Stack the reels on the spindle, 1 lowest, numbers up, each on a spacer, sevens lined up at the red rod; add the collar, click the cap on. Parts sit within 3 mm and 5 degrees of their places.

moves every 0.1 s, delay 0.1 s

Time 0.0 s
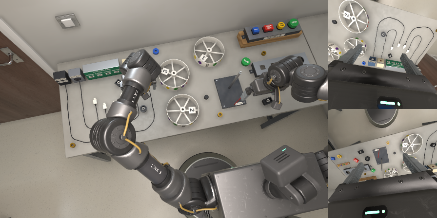C573 R590714325500600500402500480110e652632295 L474733338500600500402500480110e464659276

hold
B504500505
B513500518
B525501537
L497502503 B536502553
R495502505 L495503503 B544503564
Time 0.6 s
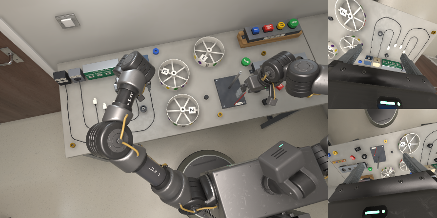C573 R582713331499600501404499474110e648632303 L466732336499600500404500473110e461659275

R495501503 B547503567
L498501499 B546503566
L501499497 B542502560
R502499497 B534502548
B522501532
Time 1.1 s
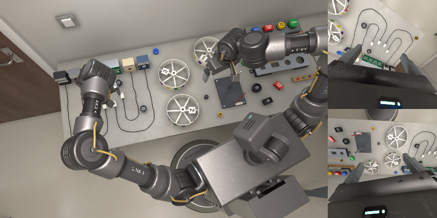C573 R550714349500600500412500452110e621633336 L436733327500600500412500452110e447659265

L503498500 B510500515
R504499498
L505497499
hold
hold
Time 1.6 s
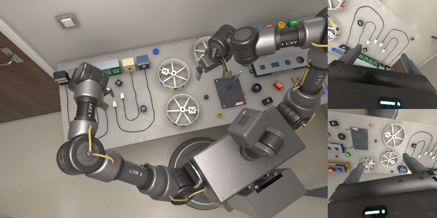C573 R546713351500600500414500449110e614633344 L432732325500600500414500449110e443659263

hold
hold
hold
hold
hold
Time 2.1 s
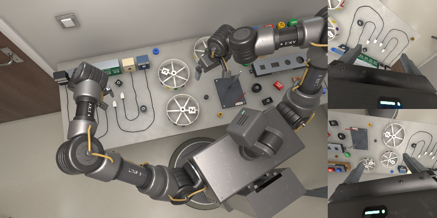C573 R545714351500600500414500449110e614633344 L432733325500600500414500448110e444659263

hold
R506506505499504499460
R515513510497508498460e509508520
R528522518495514498460e517515536
R536529524493519497500e524521543
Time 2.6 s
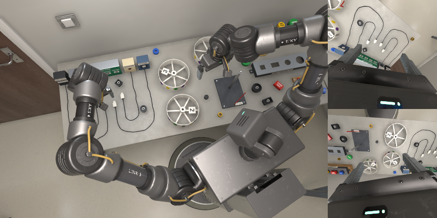C573 R549717353501600498411500455102e615634347 L432733324500600500414500448110e444659263

R541533528492522497460e529528549
R541534528492523497461e533531546
R540534527492523498500e537532542
R540534526492522499500e540537540
R540533526492522500500e543539535
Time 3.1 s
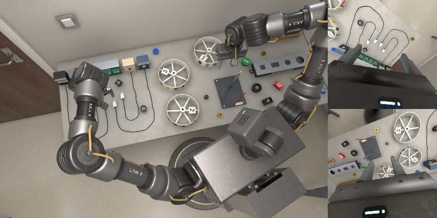C573 R568733366501599484400500490042e630647368 L432733325500600500414500448110e444659263

R540533528492523500500e545544532
R540534528492523500500e547546526
R539534528492522501500e548551522
R538533527492522502500e549551515
R538533527492522503500
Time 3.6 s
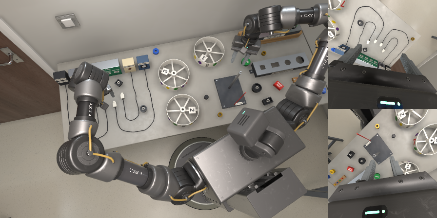C573 R587749380491595471404500528041e652668383 L432733325500600500414500448110e444659263

R538533528493522503500
R538533529493523503500
R537533529493523504500
R537534529494522505500
R537534530494522505500
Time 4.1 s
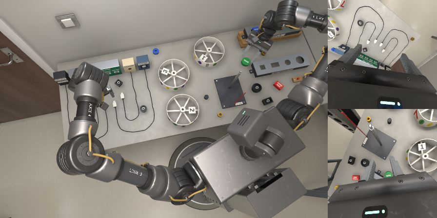C573 R605765394473590465421500562041e674690383 L432733325500600500414500448110e444659263

R537533530495522506500
R537532530495523506500e530539484
R537533530496523507500e526538483
R537533531496523507500e522534484
R537533532497523507500
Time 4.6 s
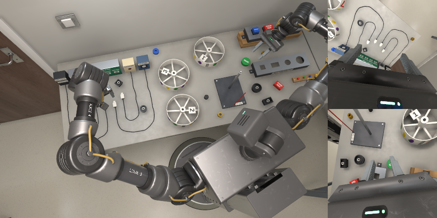C573 R623781408451583471450500586041e690709376 L432733325500600500414500448110e444659263

R537532532497523507500
R537532533498522508500
R536531532499522508500
R533529529499520507500
R526522523500516506500
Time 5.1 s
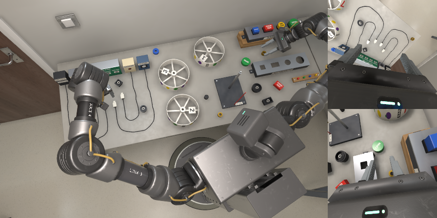C573 R642797423434574489485500599041e696720371 L432733325500600500414500448110e444659263

R517514516500510504500
R507506508501505502500
hold
hold
hold
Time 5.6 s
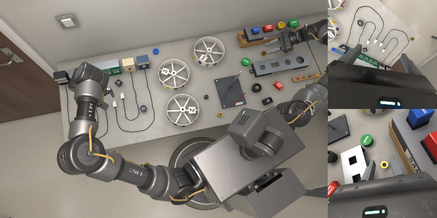C573 R648803429429571498497500600041e697722370 L432733325500600500414500448110e444659263

hold
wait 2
R498508500
R497517500
R498524500
R498524500
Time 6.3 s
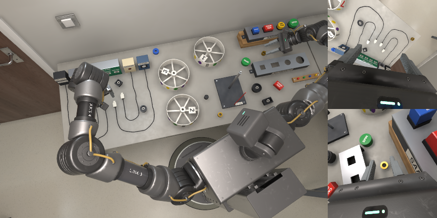C573 R647805429429571498497500600041e696723370 L432733325500600500414500448110e444659263

R499519500
R500513499
R500505500
hold
hold
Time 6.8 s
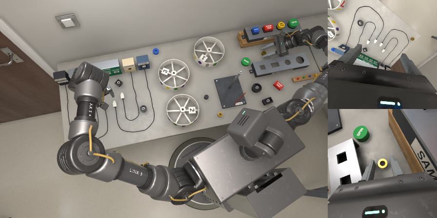C573 R647814429429571498497500600041e694725373 L432733325500600500414500448110e444659263

R500500500500500500460
hold
hold
hold
hold
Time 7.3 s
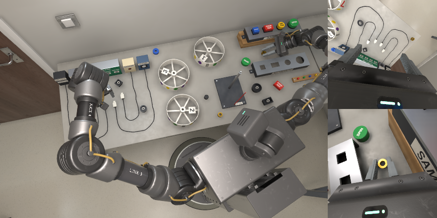C573 R647814429429571498497500600025e694725373 L432733325500600500414500448110e444659263

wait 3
R500490500
R499480499
R494465493500499500500
R487457485500496500500
R479454476500493500500
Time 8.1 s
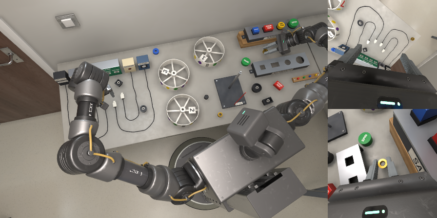C573 R646805428430571498497500600025e696723370 L432733325500600500414500448110e444659263

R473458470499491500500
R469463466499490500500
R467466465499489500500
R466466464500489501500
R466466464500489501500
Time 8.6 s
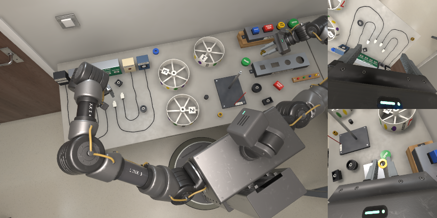C573 R632786413431571487482500598025e702722363 L432733325500600500414500448110e444659263

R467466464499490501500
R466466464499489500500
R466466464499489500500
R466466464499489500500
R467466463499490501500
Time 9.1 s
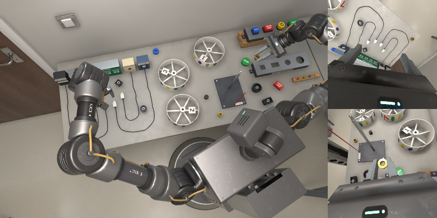C573 R616770396434571476465500594025e702721363 L432733325500600500414500448110e444659263

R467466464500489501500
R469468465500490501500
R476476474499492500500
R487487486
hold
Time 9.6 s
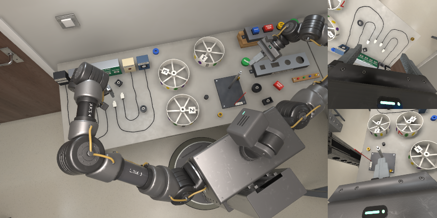C573 R602756381439571466452500587000e698716368 L432733325500600500414500448110e444659263

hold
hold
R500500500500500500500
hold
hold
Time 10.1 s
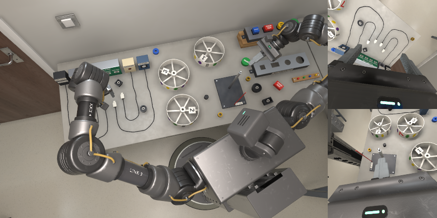C573 R602755380439571465451500587000e698715369 L432733325500600500414500448110e444659263

hold
R501500499500500500540
R501500499500500500540
R500500500500500500540
R499499500500500500526
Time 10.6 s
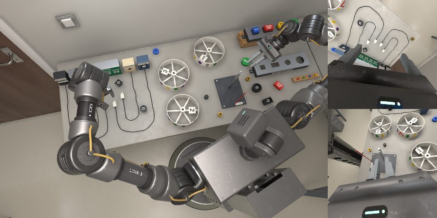C573 R602755380439571465451501587022e698715368 L432733325500600500414500448110e444659263

hold
R500500500
R502503500
R505511501501501500500
R509522503501502500500
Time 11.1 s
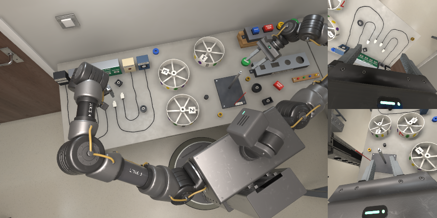C573 R602756380439571465451500587041e698715369 L432733325500600500414500448110e444659263

R514536505500503500500
R518547507500504500500
R520553508500505500500
R521553508500505500500
R520553508500504500500
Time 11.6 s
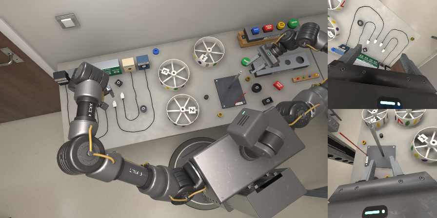C573 R610776383436571469456500590041e702721363 L432733325500600500414500448110e444659263

R520551507500504500500
R519550507500504500500
R517542506501504500500
R512531505501503500500
R507518503
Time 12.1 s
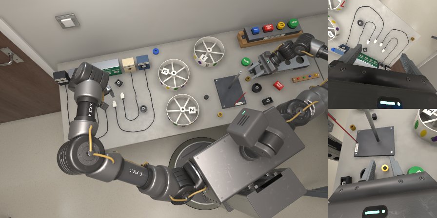C573 R619799387434571473462500593041e703724361 L432733325500600500414500448110e444659263

R503508501500501500500
hold
hold
hold
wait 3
R499509499
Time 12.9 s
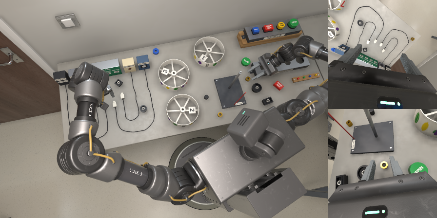C573 R620802387434570474463500593041e703724361 L432733325500600500414500448110e444659263

R498518498
R498525498
R498523500
R499518499
R500512499
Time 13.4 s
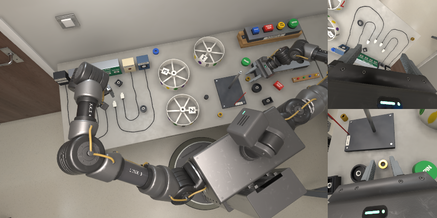C573 R619811387434570474463500593041e701725364 L432733325500600500414500448110e444659263

hold
R500502500
hold
R500500500500500500460
hold
hold
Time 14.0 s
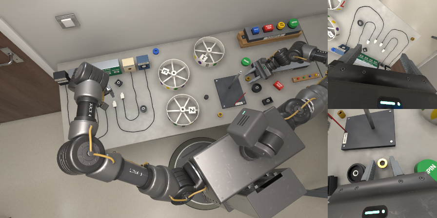C573 R619813387434570474463500593037e700725366 L432733325500600500414500448110e444659263

hold
hold
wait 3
R500489500
R499476500
R496459498500499500500
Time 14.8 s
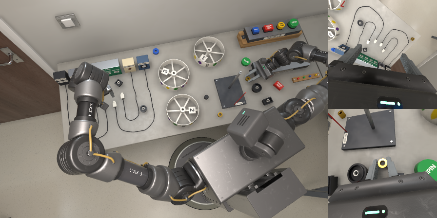C573 R619812386434570474463500593025e700725365 L432733325500600500414500448110e444659263

R493447496500498500500
R489440494500497500500
R486439493500496500500
R484440492500495500500
R483440492499494500500
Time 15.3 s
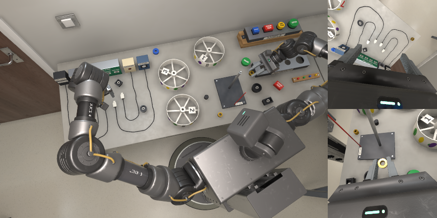C573 R616788385435571473461499592025e704723360 L432733325500600500414500448110e444659263

R482441491499494500500
R480443490499494500500
R476446489500494500500
R474453488500494500500
R476469489500495501500
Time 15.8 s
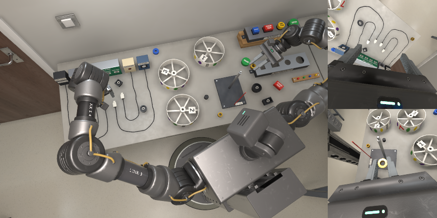C573 R606760380438571466452500588025e700718365 L432733325500600500414500448110e444659263

R480484491499497501500e490488510
R489495495e495494505
R496499498e498497501
R500501499500500500500
hold
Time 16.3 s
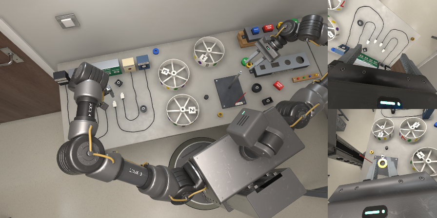C573 R599752377440571463448500585025e696714370 L432733325500600500414500448110e444659263

hold
hold
hold
hold
R494502496
R486504492
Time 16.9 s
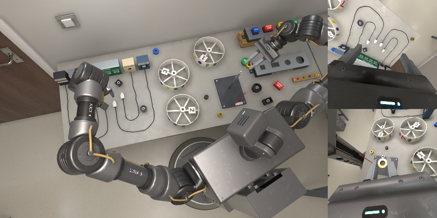C573 R599752377440571463448500585025e696714370 L432733325500600500414500448110e444659263

R481507489
R481509489
R487510492
R494510496
R499511499
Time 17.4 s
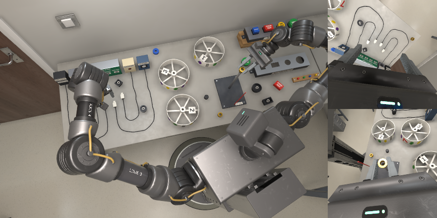C573 R591756372440571463448500585025e693713374 L432733325500600500414500448110e444659263

R500511499
R500510500
R500509500
R500506500
hold
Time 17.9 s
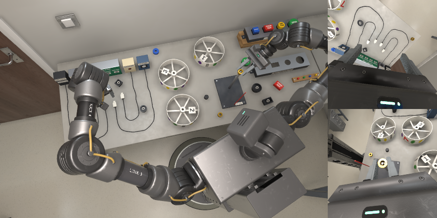C573 R591761372440571463448500585025e693715374 L432733325500600500414500448110e444659263

hold
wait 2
R500508500
R500518500
R500531500
R500539500
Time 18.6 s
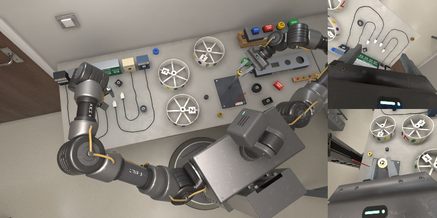C573 R591764372440571463448500585025e693716374 L432733325500600500414500448110e444659263

R500544500
R500545500
R500545500
R500544500e493507508
R500543501
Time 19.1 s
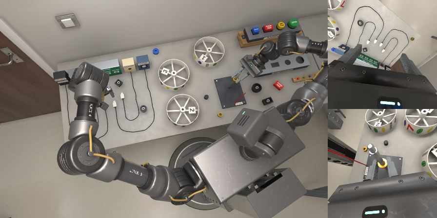C573 R591785372440571463448500585025e691721376 L432733325500600500414500448110e444659263

R500542501
R500539500
R500534500
R500526500
R500521500
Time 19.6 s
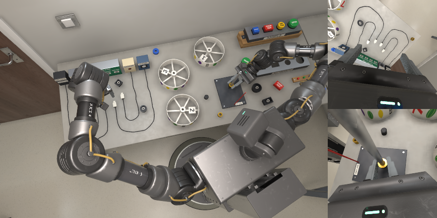C573 R591804372440571463448500585025e686726380 L432733325500600500414500448110e444659263

R500514500
R500508500
R500504500
R500501500500500500514
hold
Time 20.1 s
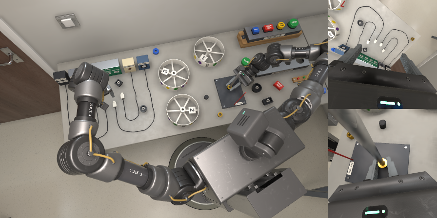C573 R591811372440571463448500585025e685728382 L432733325500600500414500448110e444659263

hold
hold
R500500500
hold
hold
R505494503501499498500
